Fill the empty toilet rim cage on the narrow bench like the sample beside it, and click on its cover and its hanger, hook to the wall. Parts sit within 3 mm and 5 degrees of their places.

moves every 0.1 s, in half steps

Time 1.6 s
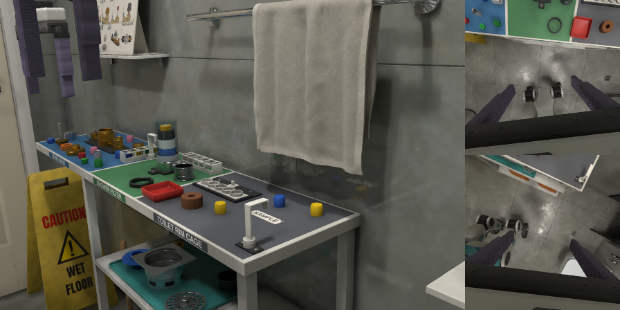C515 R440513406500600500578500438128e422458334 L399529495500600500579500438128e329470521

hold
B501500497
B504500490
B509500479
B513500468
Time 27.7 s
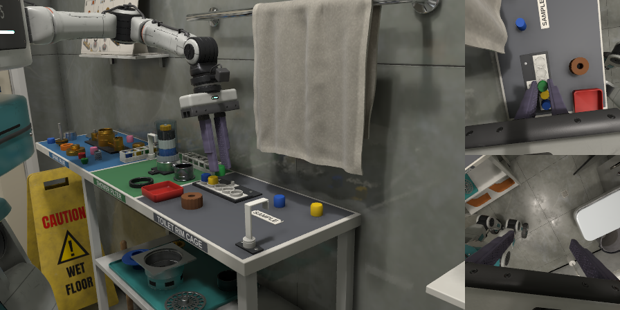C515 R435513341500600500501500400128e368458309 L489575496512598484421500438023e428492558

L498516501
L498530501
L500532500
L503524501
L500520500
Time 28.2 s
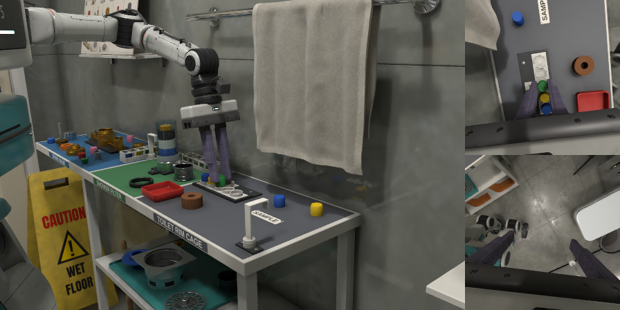C515 R435513341500600500501500400128e368458309 L489582496512598484421500438023e429495557

L500516500
L500510500
hold
hold
L498502501500500500511
hold
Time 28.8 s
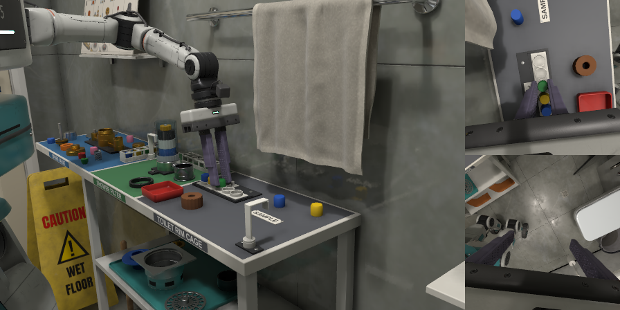C515 R435513341500600500501500400128e368458309 L489583496513598484421500438023e429496557

hold
hold
hold
hold
L502486499
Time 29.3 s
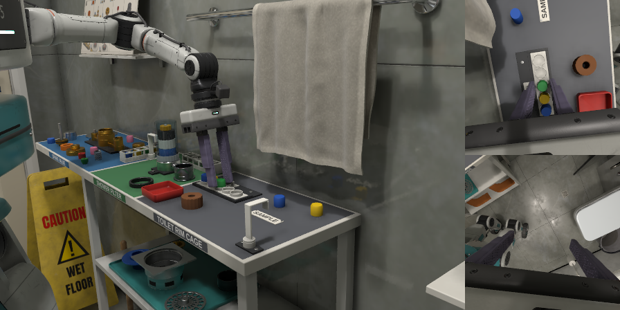C515 R435513341500600500501500400128e368458309 L489583496512598484421500438034e429496557

L500464500
L505452492499494498514
L515456477497484497500
L522472464494476496500e518486486
L528488455493470494500
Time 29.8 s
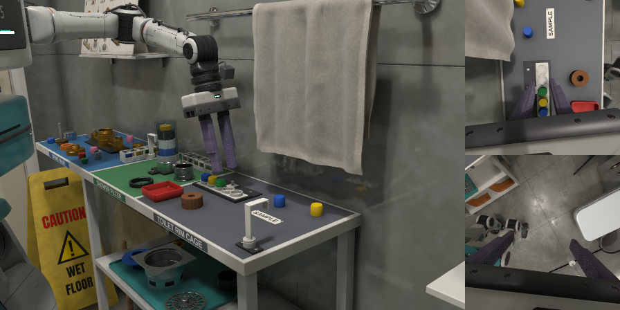C515 R435513341500600500501500400128e368458309 L493573491517597484431500428034e430492556

L530498450493466492500
L533500451493466492500
L534500450493466492500
L535502452494464490500
L537502456496464489500
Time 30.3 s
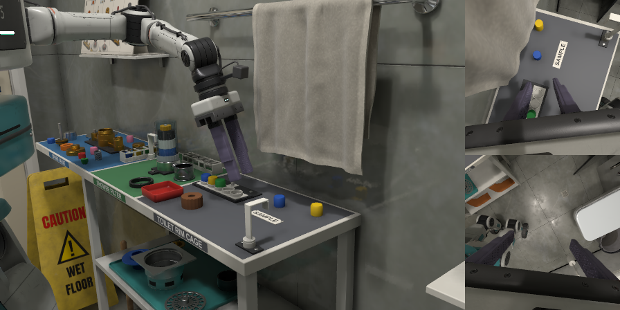C515 R435513341500600500501500400128e368458309 L502574477531594486458500409048e438494548

L540500459496466489500
L542500460496466491500e534500450
L545500461496464491500
L550500462498464490500
L550500463498466490500
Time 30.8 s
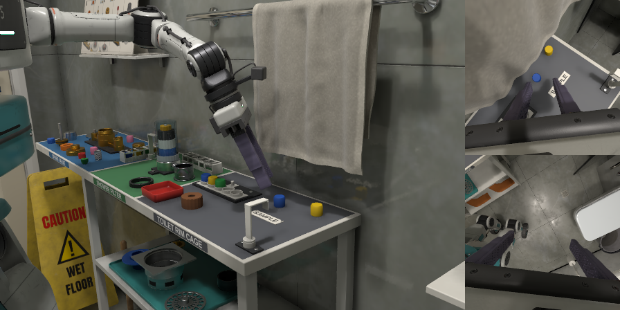C515 R435513341500600500501500400128e368458309 L515574466542591496491500400048e448495534

L551500465500466489500
L552500467500466489500
L552500467500466489500
L551500470501466491500
L544500475501472491500
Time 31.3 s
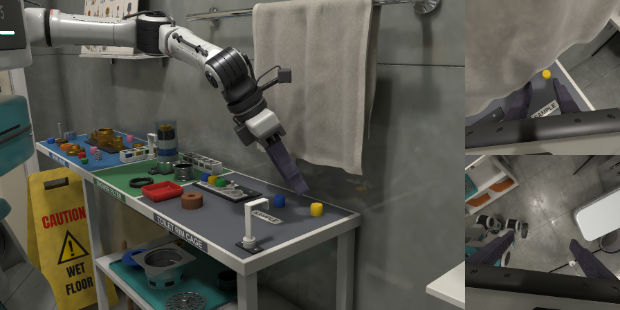C515 R435513341500600500501500400128e368458309 L529574458548587512524500403048e455499513

L532500483502480493500
L518500491500488496500
hold
hold
hold
